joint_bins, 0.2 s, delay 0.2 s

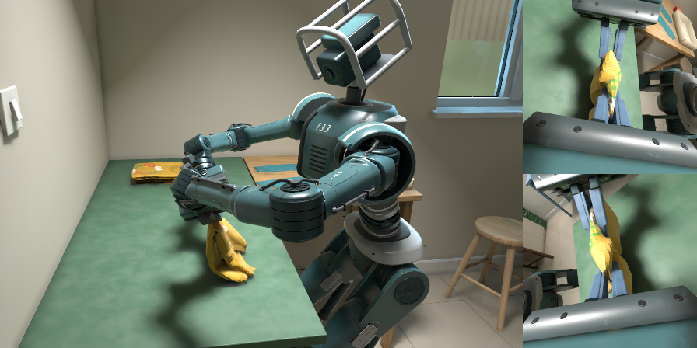R joints 66 38 -71 108 106 -62 -19, 387 6 136, -20 72 -66, 94 -5 -34, 8. L joints 90 48 -98 105 133 -61 -49, 388 64 148, -30 -68 -67, -95 13 29, 7. Torso joints 315. Base. Camera 436 1079 616, -15 -93 -33, -99 15 3

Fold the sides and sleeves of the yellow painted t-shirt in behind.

126 121 129 109 136 120 116 15 122 118 129 109 133 119 123 12 128 128 128 128
